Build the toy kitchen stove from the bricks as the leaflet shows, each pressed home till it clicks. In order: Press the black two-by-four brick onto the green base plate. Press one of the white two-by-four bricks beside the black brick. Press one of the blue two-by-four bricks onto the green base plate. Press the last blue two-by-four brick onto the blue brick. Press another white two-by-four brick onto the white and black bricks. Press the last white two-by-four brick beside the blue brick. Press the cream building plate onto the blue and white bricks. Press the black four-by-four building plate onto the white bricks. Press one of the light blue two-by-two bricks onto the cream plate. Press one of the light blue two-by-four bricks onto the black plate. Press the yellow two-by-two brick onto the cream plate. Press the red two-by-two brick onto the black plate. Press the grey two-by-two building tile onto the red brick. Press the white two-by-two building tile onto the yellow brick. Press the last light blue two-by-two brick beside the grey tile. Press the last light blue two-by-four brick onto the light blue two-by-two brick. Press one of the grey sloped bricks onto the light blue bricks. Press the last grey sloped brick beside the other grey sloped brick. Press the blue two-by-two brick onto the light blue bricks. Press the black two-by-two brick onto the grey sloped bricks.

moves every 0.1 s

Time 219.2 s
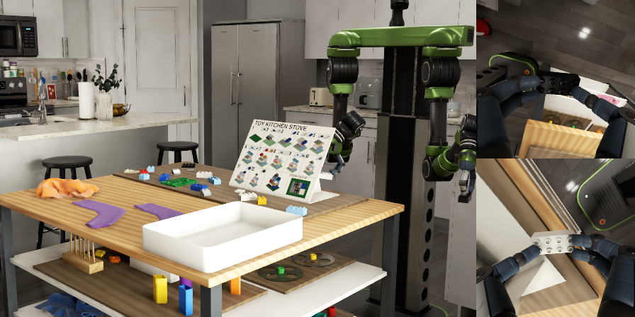C510 R585612825481598505597518519044t500469629i512530631m488530631e614603899 L688609716500600500448500415044t500531630i512470631m488470631e695604801

R444504548505526503500
R443502548505527501500
R443501549504527498500
R443498549501526494500
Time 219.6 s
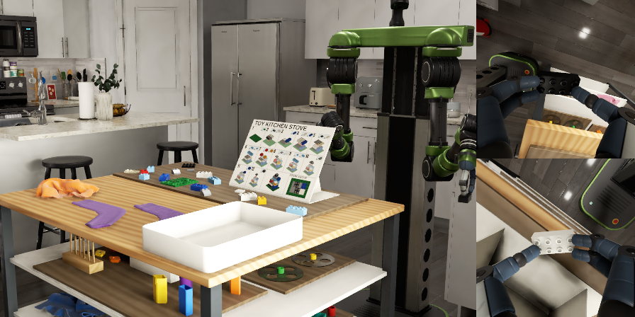C510 R566613841486598516598516489044t500469629i512530631m488530631e619602901 L688609716500600500448500415044t500531630i512470631m488470631e695604801

R444494547496522491500
R449490538490515490500
R457488527486507492500
R469489515488501495500
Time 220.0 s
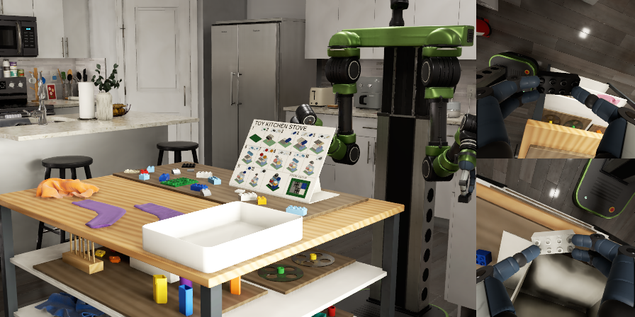C510 R550610853499600506596502472044t500469629i512530631m488530631e621603893 L688609716500600500448500415044t500531630i512470631m488470631e695604801

R481492508491499498500
hold
hold
hold
R500500501500500501500
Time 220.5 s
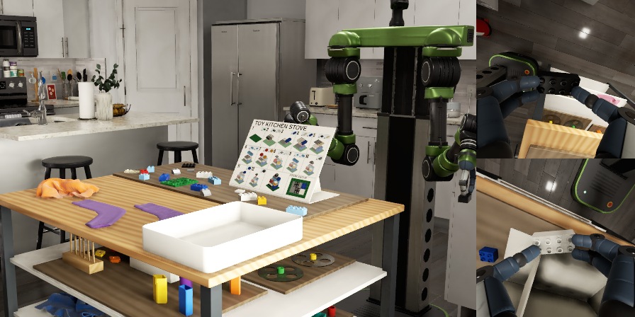C510 R547609854500600500596500473044t500469629i512530631m488530631e620604890 L688609716500600500448500415044t500531630i512470631m488470631e695604801

hold
hold
B500499500
B500495500
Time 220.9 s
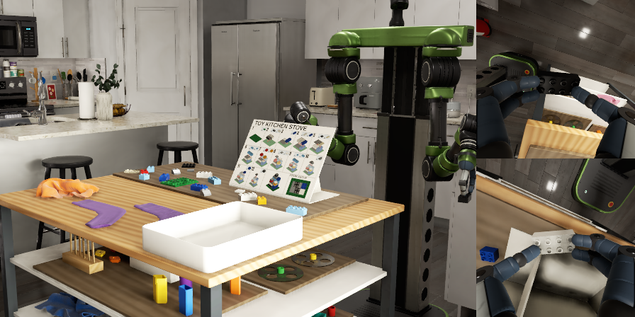C510 R546609854500600500596500473044t500469629i512530631m488530631e620604890 L688609716500600500448500415044t500531630i512470631m488470631e694604802

B500488500
B500479500
B500469499
B501461499
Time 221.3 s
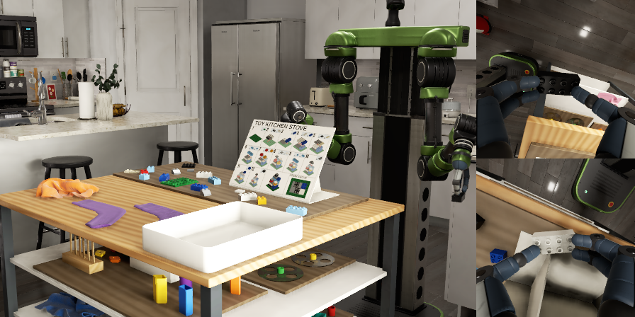C510 R541609859499600500596501473044t500469629i512530631m488530631e615604896 L682609721500600500448500415044t500531630i512470631m488470631e689604807

B501454499
B501447500
B500441500
B500437499
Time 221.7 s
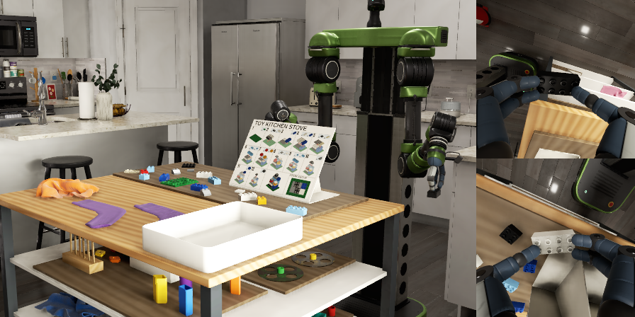C510 R525609874499600500596501473044t500469629i512530631m488530631e598604911 L666609736500600500448500415044t500531630i512470631m488470631e672604822

B501433499
B501430499
B501428499
B501428499
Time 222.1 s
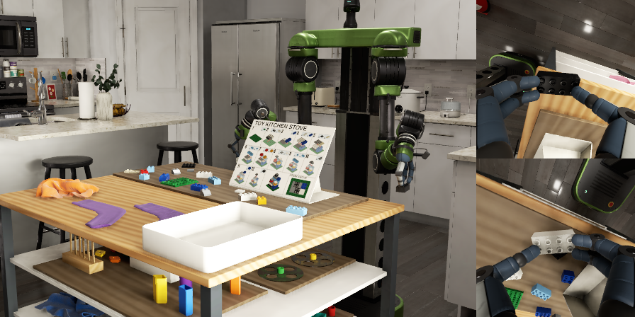C510 R503609895500600500596500473044t500469629i512530631m488530631e577604931 L644609756500600500447500415044t500531630i512470631m488470631e651604841

B501428499
R501499501 B500430499
B500433499
B501437499
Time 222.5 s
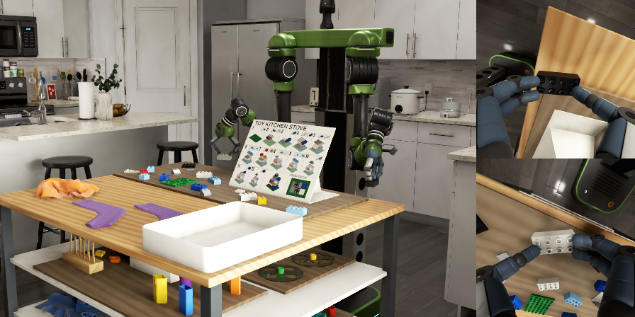C510 R481609916500600500596500472044t500469629i512530631m488530631e556604951 L621609777500600500447500415044t500531630i512470631m488470631e629604862

B501441499
B501447499
B500455499
B500463499
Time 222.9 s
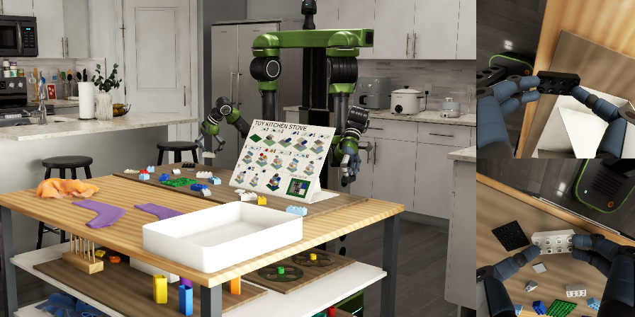C510 R464609932500600500596500472044t500469629i512530631m488530631e539604967 L604609792500600500447500415044t500531630i512470631m488470631e612604877

B500470500
B500478500
B500488500
hold
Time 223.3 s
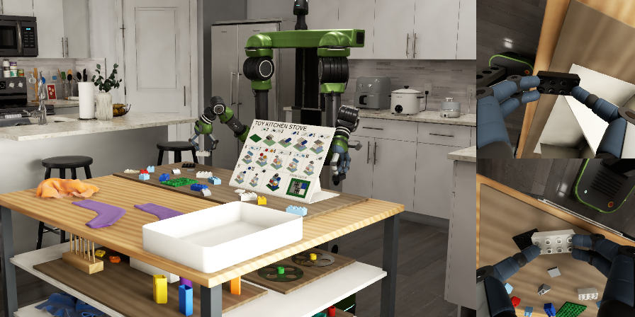C510 R457609939500600500596500472044t500469629i512530631m488530631e532604973 L597609799500600500447500415044t500531630i512470631m488470631e605604884

hold
R503502489502498498500 L507493494495500504500 B500500500
R503505479504496497500 L511483490489499507500
R511505464503489497500 L517467484480498513500
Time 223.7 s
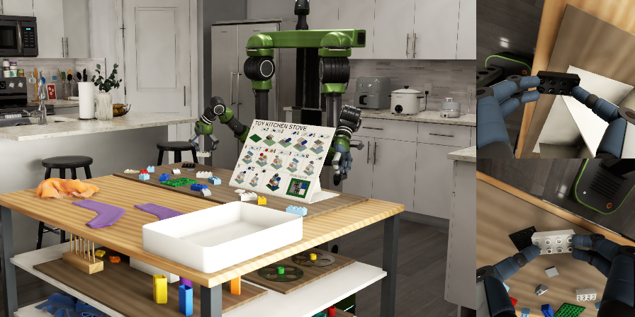C510 R458610935501600502596499474044t500469629i512530631m488530631e530604972 L599607797496600495447494415044t500531630i512470631m488470631e605604884

R522503452500483499500 L520456478473498516500
R533499444497477501500 L522447475467498519500
R539496442497475502500 L521444474465498519500
R540495445497475501500 L517441476464498518500
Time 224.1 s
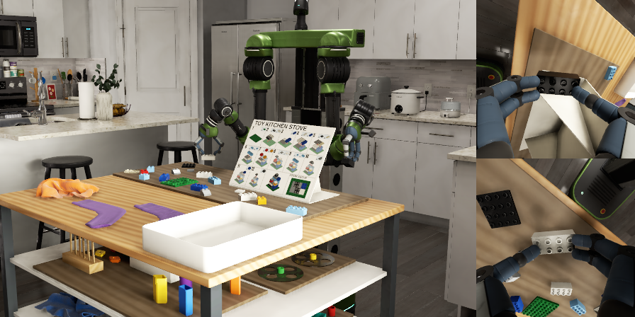C510 R467610917500600502600500497044t500469629i512530631m488530631e527604971 L605590788477589462454455423044t500531630i512470631m488470631e607604886

R537495450498477500500 L511439477464497517500
R529497460498482500500 L505436479463497517500
R521497470498486500500 L500434480463497516500
R513498482 L495432482462496516500
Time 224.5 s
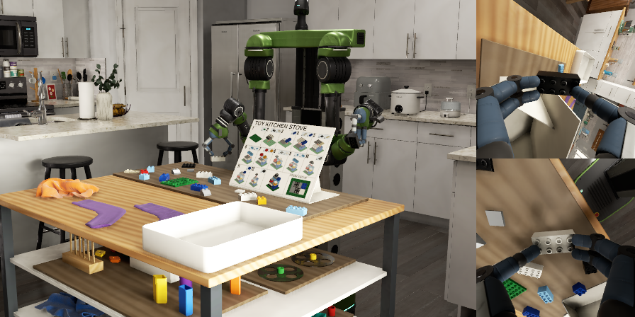C510 R477609902499600501598501520044t500469629i512530631m488530631e525604968 L607568779463560429469420449044t500531630i512470631m488470631e606604889

R507499491499495499500 L488431484462495516500
R503499497 L478431487463494515500
L468432489465493514500
L456439492470492514500
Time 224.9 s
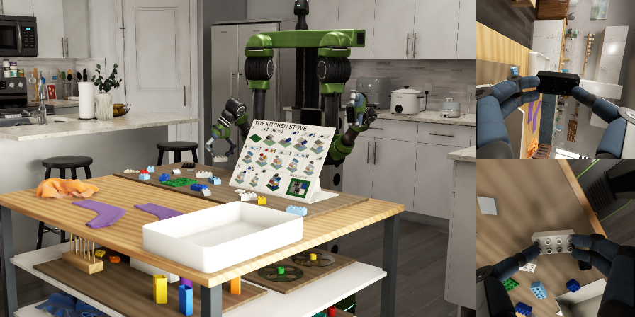C510 R479609899500600500597500524044t500469629i512530631m488530631e524604967 L601544773461517409487402487044t500531630i512470631m488470631e605604892

Rt500509497 L449447495475491514500
L446463499484491512500
L447477501492492509500
L452488504498494506500
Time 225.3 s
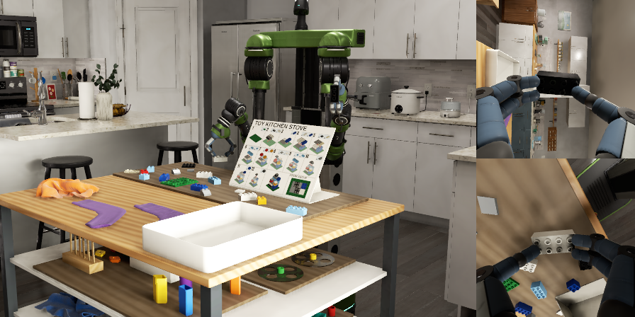C510 R479609899500600500597500524044t500469630i512530631m488530631e524604967 L584529772471491405502400509044t500531630i512470631m488470631e605604892

L458492506501495504500
L462495507503496503500
L456497511505496502500
L446501516509496502500
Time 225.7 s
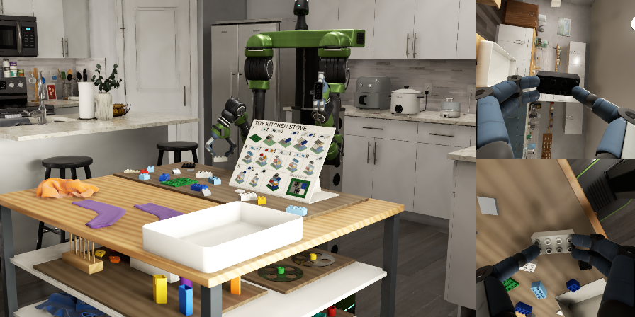C510 R479609899500600500597500524044t500469630i512530631m488530631e524604967 L569527774477493403506400506044t500531630i512470631m488470631e604604889

L436507523513497500500
L430513529517498498500
L429517534521500495500
L430520538524502493500
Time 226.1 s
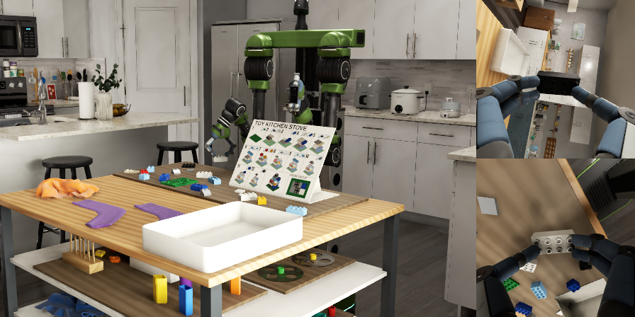C510 R479609899500600500597500524044t500469630i512530631m488530631e524604967 L546531782480510402504401489044t500531630i512470631m488470631e598603884

L433523542525504492500
L435525545525506491500
L438527546525507490500
L439528547525509489500
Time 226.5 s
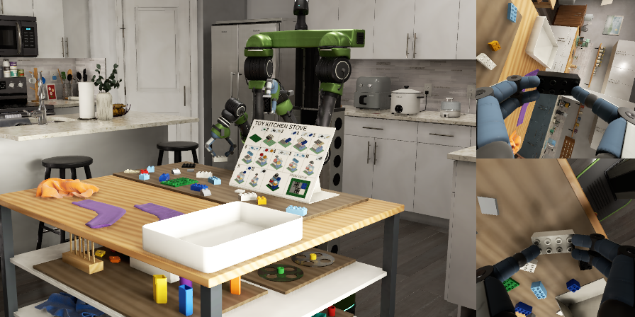C510 R479609899500600500597500524044t500469630i512530631m488530631e524604967 L524540797478540411493408461044t500531630i512470631m488470631e584601881

L441529548524510489500
L442530547524511489500
L443533546523511489500
L443535544522511489500
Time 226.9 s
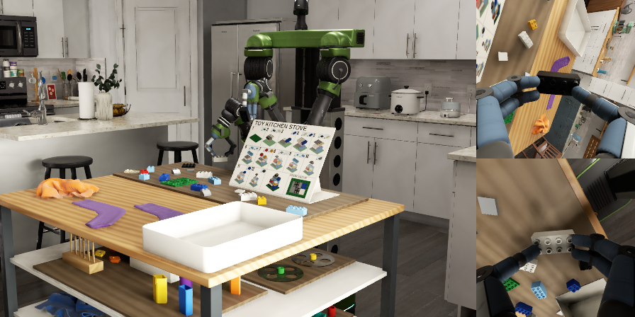C510 R479609899500600500597500524044t500469630i512530631m488530631e525604967 L503551814476566429475425439044t500531630i512470631m488470631e570597881

L443539541521511489500
L443543538521511489500
L444546534520510489500
L444549531519510489500
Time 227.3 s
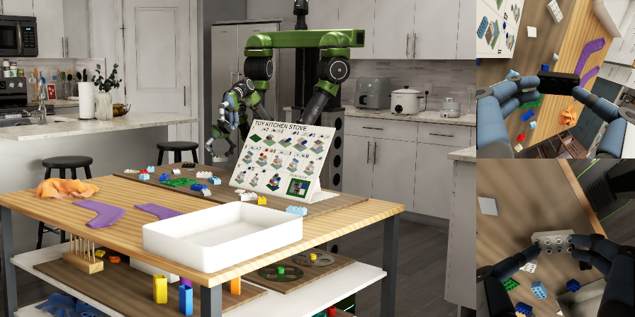C510 R479609900500600500597500524044t500469630i512530631m488530631e525604967 L483567828479584450458446427044t500531630i512470631m488470631e560592882

L445551527518509489500
L444554524518509489500
L445556521518508490500
L446558519518508491500
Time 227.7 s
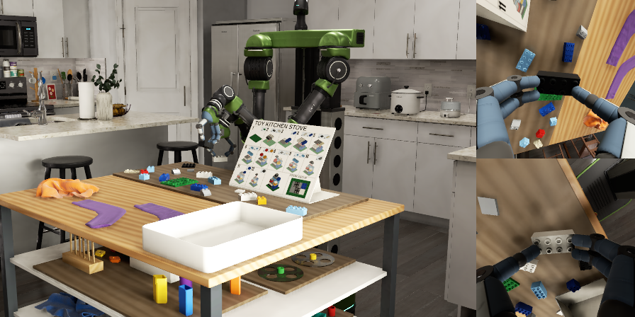C510 R479609900500600500597500524044t500469630i512530631m488530631e525604967 L464585837488595470444469423044t500531630i512470631m488470631e551586882

L446558518517508491500
L447558517517508492500
L453552515515508494500
L462543512513506496500
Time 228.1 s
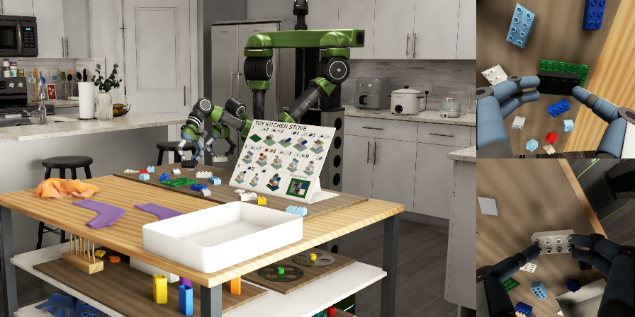C510 R479609900500600500597500524044t500469630i512530631m488530631e525604967 L446605844498600490434491425044t500531630i512470631m488470631e540577879

L474530508510505498500
L484518505506503499500
L493508502
L498503501
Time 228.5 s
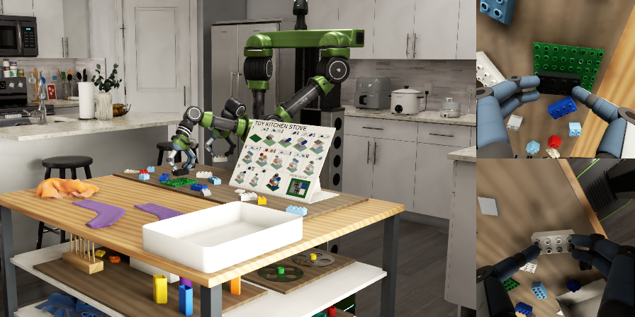C510 R479609900500600500597500524044t500469630i512530631m488530631e525604967 L438614847501600499431500428044t500531630i512470631m488470631e534570878

L500500500501500501500
hold
hold
hold
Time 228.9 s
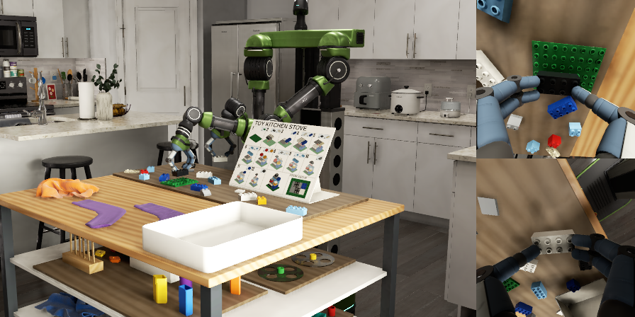C510 R479609900500600500597500524044t500469630i512530631m488530631e525604967 L438614847500600500431500428044t500531630i512470631m488470631e534570878

hold
hold
R503499499 L503498499
hold
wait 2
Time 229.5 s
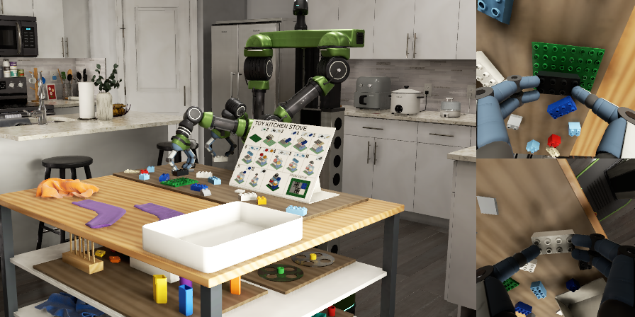C510 R479609899500600500597500524044t500469630i512530631m488530631e525604967 L438614847500600500431500428044t500531630i512470631m488470631e534570877

hold
L499505503500499501500
L497511506
L498514506499499502500
L499512503
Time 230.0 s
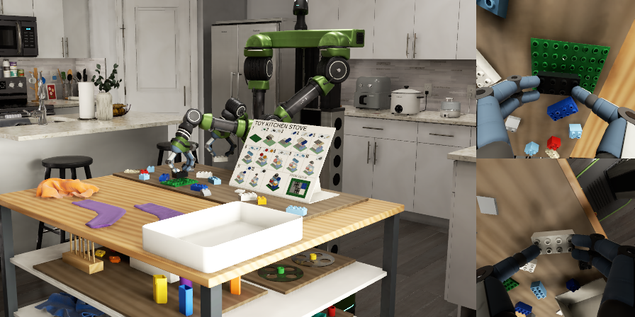C510 R479609899500600500597500524044t500469630i512530631m488530631e525604967 L437617848499600500432499427044t500531630i512470631m488470631e534571878

L501509501
L501507500
L502506500
L503508500
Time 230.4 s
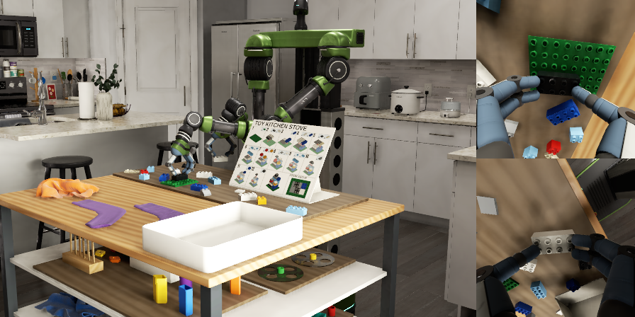C510 R479608899500600500597500524044t500469630i512530631m488530631e525604967 L437619848498600500432498427044t500531630i512471631m488470631e535571879

L504511500
L505513501
L505515501
R500500499 L505517500
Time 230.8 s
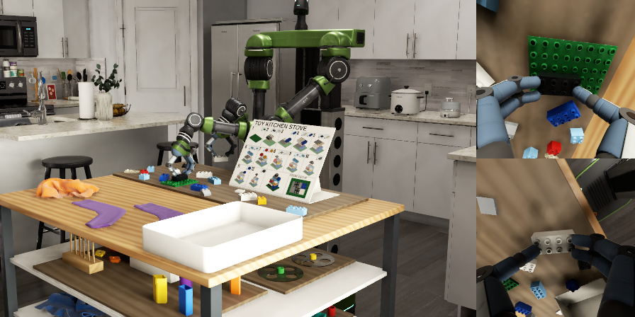C510 R479609899500600500597500524044t500469630i512530631m488530631e525604967 L437621849497600499432497427044t500532630i512472629m488471630e535572879

Lt500488496i500506499m500506499
hold
hold
L504508500t500494498i500504500m500504499
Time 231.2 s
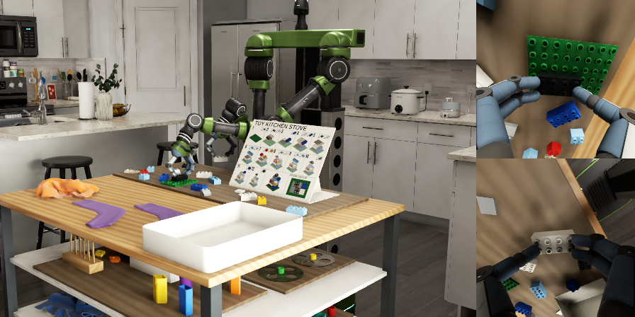C510 R479609899500600500597500524044t500469630i512530631m488530631e524604967 L437621849497600499432497427044t500532629i512471629m488471630e535572879

L503503500t500501500i500501500m500501500
L502500499t500502502i500499500m500499500
L501497499t500503505i500497502m500497501
L501494499t500504506i500497503m500497502
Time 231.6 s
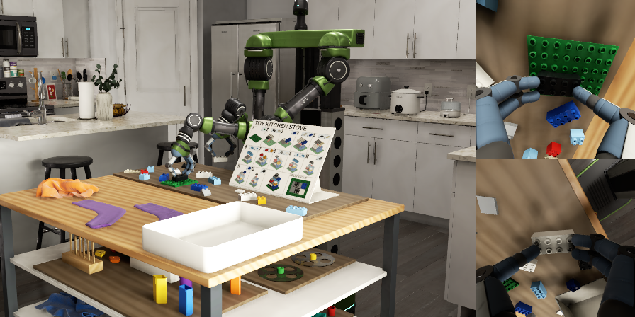C510 R479609899500600500597500524044t500469630i512530631m488530631e524604967 L437621848498600499432498427045t500532630i512470629m488470630e535572879

L502491500
L502485500t500504503
L504477500t500499497i500500499m500499500
L514477501499498503500t500498496i500499500m500499500
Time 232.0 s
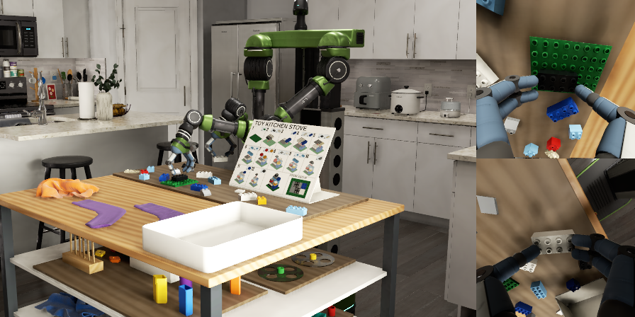C510 R479609899500600500597500524044t500469630i512530631m488530631e524604967 L437616848498600499432498427052t500537634i512468631m488468632e535571878

L527482503498495505500
L538493503499492501500t500499499
L543499503502490496500
L548503502504490495500
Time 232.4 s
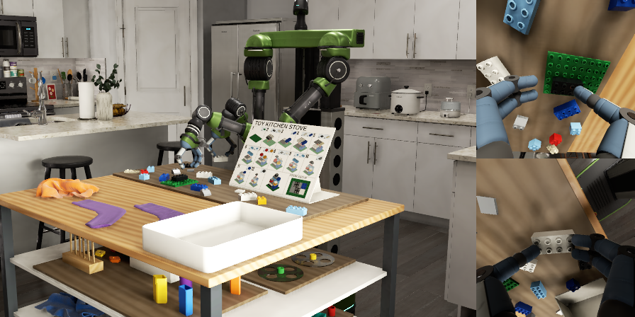C510 R479609899500600500597500524044t500469630i512530631m488530631e524604967 L448612849496600498438496422050t500534631i512467631m488467631e543580880

L551501503504491497500
L546494505502493499500
L536487508501494498500
L523486508499496498500
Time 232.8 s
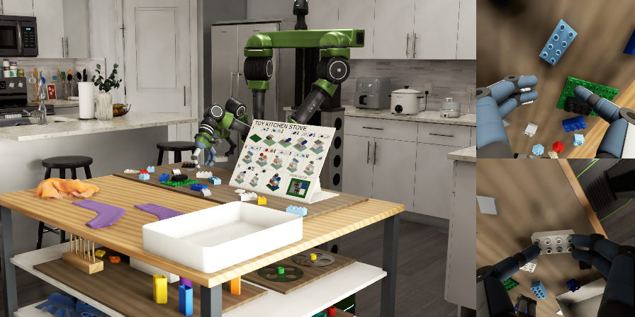C510 R479609899500600500597500524044t500469630i512530631m488530631e524604967 L463611850499600501445500416050t500534631i512467632m488467631e552587881

L513490507
L506495504
hold
hold
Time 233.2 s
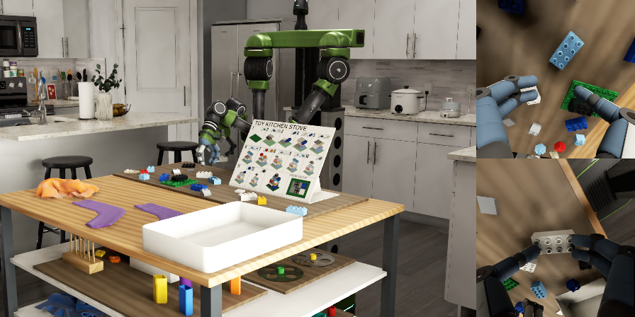C510 R479609899500600500597500524044t500469630i512530631m488530631e524604967 L466609852500600500447500415050t500534631i512467632m488467631e553588882

hold
B500497500
B500489500
B500477500
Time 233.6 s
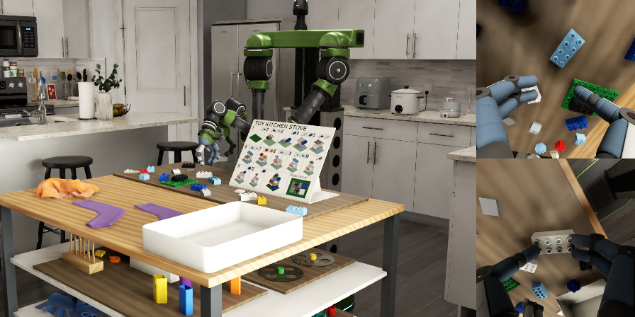C510 R478608900500600500597500524044t500469630i512530631m488530631e523604968 L465609853500600501447501415050t500534631i512467632m488467631e552588883

B499465500
B499454500
B499446500
B500440500
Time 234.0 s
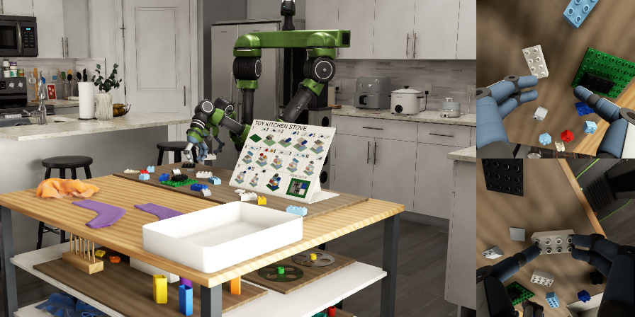C510 R463609915500600500597500524044t500469630i512530631m488530631e511604981 L450609868500600501447500415050t500534631i512467632m488467631e539588896

B499438500
B499437500
B499439500
B500443500
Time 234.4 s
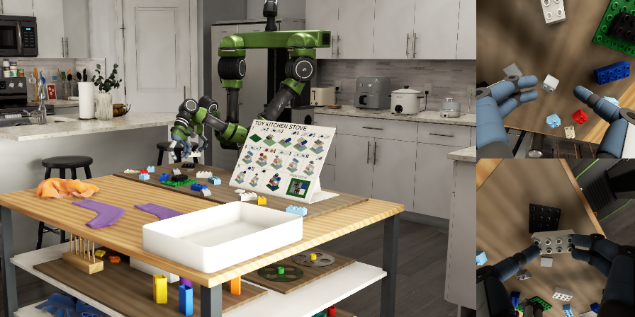C510 R444609934500600500597500524044t500469630i512530631m488530631e492604999 L431609886500600500447500415050t500534631i512467632m488467631e521588914

B500451500
B499460500
B499470500
B500482500
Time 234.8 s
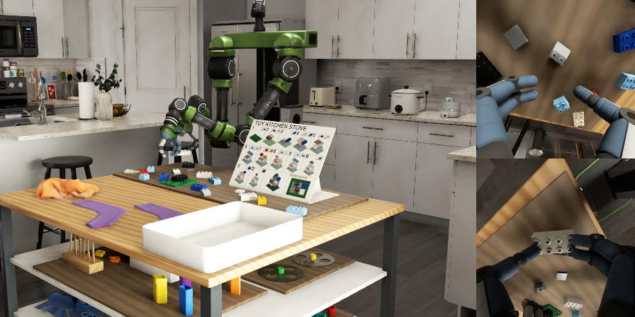C510 R433609945500600500597500524044t500469630i512530631m488530631e479604999 L420609898500600500447500415050t500534631i512467632m488467631e508588927

hold
hold
L503500486502498500500 B500500500
L502500474503494500500
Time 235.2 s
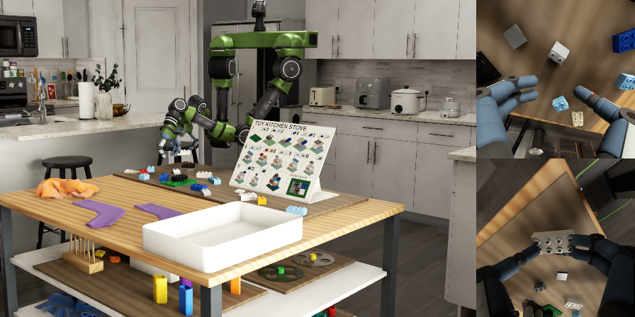C510 R433608944500600500597500524044t500469630i512530631m488530631e478604999 L420609895500600502448501415050t500534631i512467632m488467631e507588928

L500501457502488500500
L499502444500482500500
L501503433498477500500
L502503430497476500500
